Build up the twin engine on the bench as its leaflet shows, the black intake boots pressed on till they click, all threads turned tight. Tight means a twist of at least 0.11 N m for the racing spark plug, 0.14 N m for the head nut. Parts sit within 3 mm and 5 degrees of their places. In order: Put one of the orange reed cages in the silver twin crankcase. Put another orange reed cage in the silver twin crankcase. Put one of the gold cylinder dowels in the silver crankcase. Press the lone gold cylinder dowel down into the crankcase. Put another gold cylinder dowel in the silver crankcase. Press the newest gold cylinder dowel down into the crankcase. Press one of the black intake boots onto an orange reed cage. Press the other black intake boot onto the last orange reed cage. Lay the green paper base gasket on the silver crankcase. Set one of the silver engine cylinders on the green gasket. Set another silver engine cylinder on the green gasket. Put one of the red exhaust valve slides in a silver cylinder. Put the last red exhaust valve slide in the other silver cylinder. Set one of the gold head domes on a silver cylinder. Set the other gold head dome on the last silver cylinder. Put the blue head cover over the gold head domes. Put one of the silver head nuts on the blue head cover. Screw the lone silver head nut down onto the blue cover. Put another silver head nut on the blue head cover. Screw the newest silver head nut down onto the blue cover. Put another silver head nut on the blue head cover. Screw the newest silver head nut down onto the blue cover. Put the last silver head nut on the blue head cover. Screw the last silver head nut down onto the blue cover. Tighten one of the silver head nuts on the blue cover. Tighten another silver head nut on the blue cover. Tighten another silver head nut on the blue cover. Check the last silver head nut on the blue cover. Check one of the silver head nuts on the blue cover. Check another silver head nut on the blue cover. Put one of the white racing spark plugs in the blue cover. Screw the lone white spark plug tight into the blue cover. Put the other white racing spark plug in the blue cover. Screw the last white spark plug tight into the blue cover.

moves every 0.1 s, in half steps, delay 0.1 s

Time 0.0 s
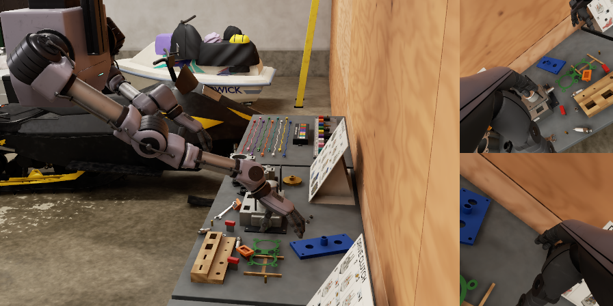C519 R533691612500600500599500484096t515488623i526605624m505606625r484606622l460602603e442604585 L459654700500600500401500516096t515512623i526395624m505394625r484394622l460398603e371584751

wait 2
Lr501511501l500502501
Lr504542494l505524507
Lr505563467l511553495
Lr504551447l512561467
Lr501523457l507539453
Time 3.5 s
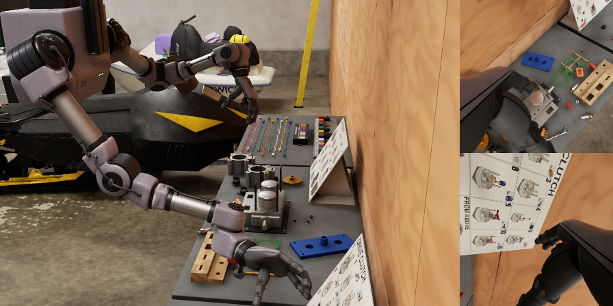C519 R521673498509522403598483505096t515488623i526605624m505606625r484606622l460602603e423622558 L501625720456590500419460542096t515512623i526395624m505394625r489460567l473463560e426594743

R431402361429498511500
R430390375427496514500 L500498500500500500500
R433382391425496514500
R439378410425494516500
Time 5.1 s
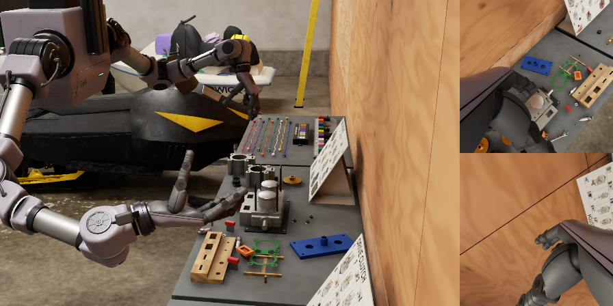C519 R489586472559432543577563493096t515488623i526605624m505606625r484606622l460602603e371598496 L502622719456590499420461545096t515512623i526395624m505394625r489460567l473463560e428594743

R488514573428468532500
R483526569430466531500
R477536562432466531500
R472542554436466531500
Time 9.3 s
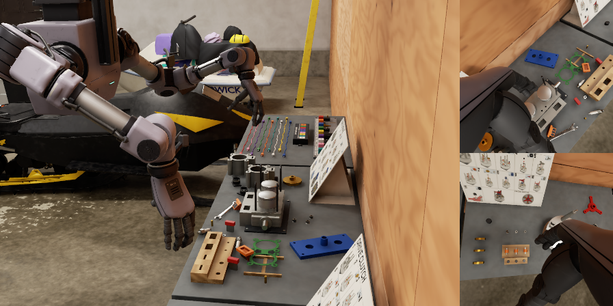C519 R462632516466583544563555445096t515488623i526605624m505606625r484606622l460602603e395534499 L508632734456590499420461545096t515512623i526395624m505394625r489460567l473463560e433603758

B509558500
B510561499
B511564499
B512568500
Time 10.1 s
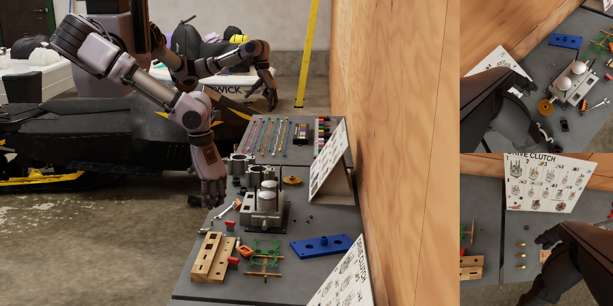C519 R480632572466583544563555445096t515488623i526605624m505606625r484606622l460602603e415534559 L527632790456590499420461545096t515512623i526395624m505394625r489460567l473463560e454603817

B511569500
B511565500
B510562500
B510559499
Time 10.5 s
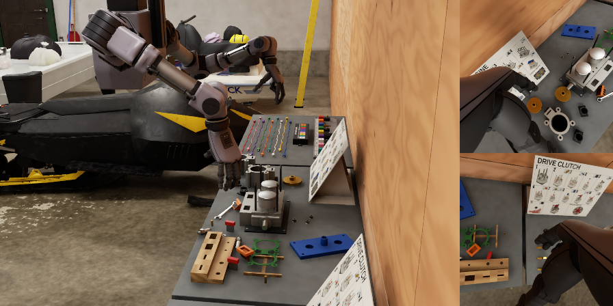C519 R489632597466583544563555445096t515488623i526605624m505606625r484606622l460602603e422534580 L535632815456590499420461545096t515512623i526395624m505394625r489460567l473463560e461603838

B509554499
B508549499
B507543500
B506536500
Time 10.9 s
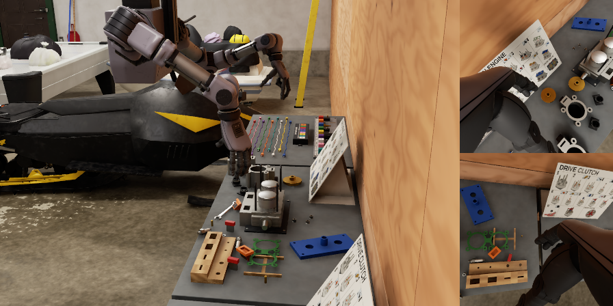C519 R497632621466583544563555444096t515488623i526605624m505606625r484606622l460602603e431534607 L544632839456590499420461545096t515512623i526395624m505394625r489460567l473463560e471603865

B505528500
B503520500
B502512500
B501505500
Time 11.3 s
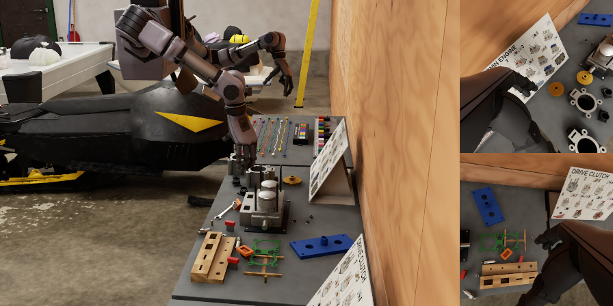C519 R501632631466583544563555444096t515488623i526605624m505606625r484606622l460602603e434534615 L548632849456590499420461545096t515512623i526395624m505394625r489460567l473463560e473603873

hold
hold
hold
hold
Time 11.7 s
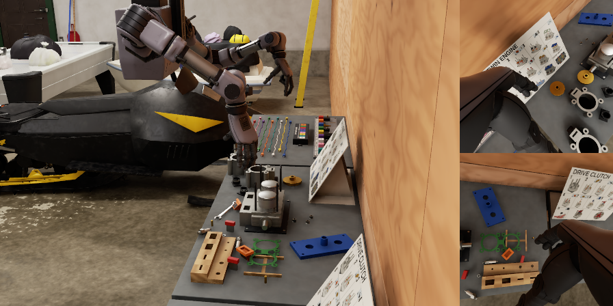C519 R501632632466583544563555444096t515488623i526605624m505606625r484606622l460602603e434534616 L548632850456590499420461545096t515512623i526395624m505394625r489460567l473463560e474603874

B500499500
B500494500
B500483500
B500470500
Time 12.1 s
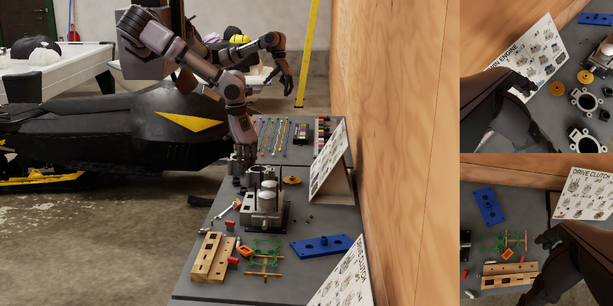C519 R501632631466583544563555445096t515488623i526605624m505606625r484606622l460602603e434534615 L548632849456590499420461545096t515512623i526395624m505394625r489460567l473463560e474603873

B499459499
B499449499
B499441500
B500436500
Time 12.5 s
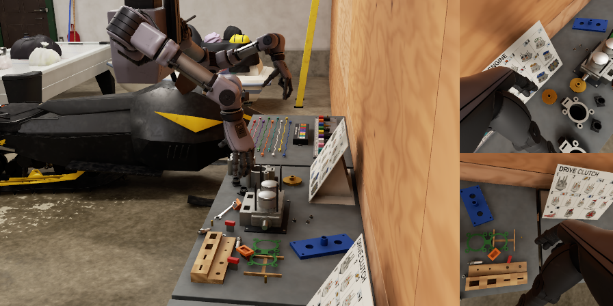C519 R497632613466583544563555444096t515488623i526605624m505606625r484606622l460602603e431534599 L544632831456590499420461545096t515512623i526395624m505394625r489460567l473463560e471603857

B499434499
B499434499
B499438500
B500442500
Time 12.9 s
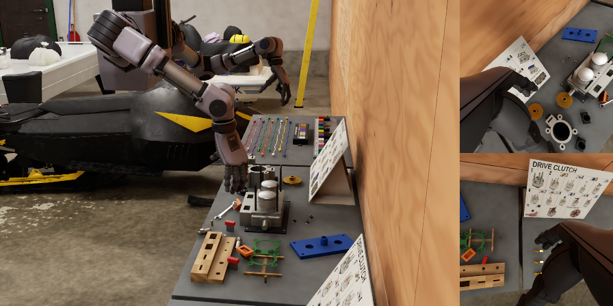C519 R492632585466583544562555444096t515488623i526605624m505606625r484606622l460602603e426534572 L539632802456590499420461546096t515512623i526395624m505394625r489460567l473463560e466603830

B500448500
B499459499
B499471500
B500483500
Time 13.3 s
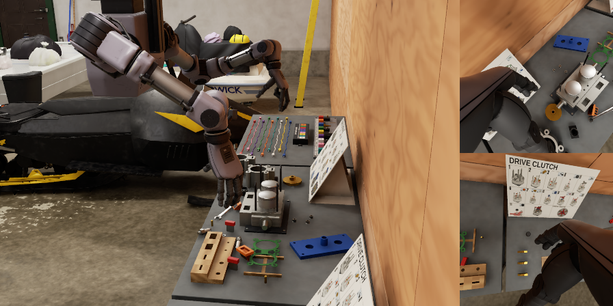C519 R488632564467583544562555444096t515488623i526605624m505606625r484606622l460602603e422534550 L536632782456590499420461546096t515512623i526395624m505394625r489460567l473463560e462603808

hold
hold
hold
hold
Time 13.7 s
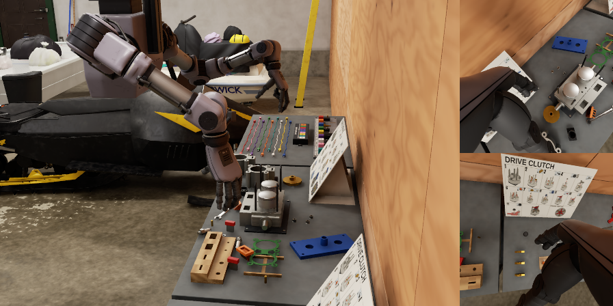C519 R488632562467583544562555444096t515488623i526605624m505606625r484606622l460602603e421534545 L535632780456590499420461546096t515512623i526395624m505394625r489460567l473463560e461603804

hold
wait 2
B500497500
B500489500
B500477501
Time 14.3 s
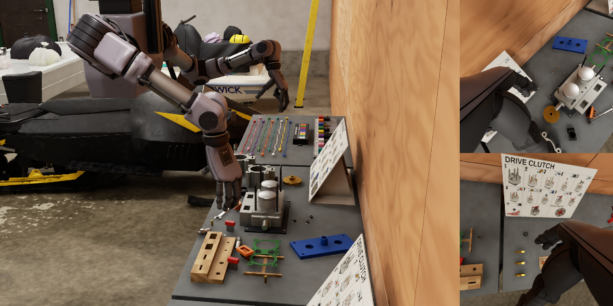C519 R488632562467583544562555444096t515488623i526605624m505606625r484606622l460602603e421534545 L535632779456590499420461546096t515512623i526395624m505394625r489460567l473463560e461603803

B500466501
B500456501
B500449501
B500442501
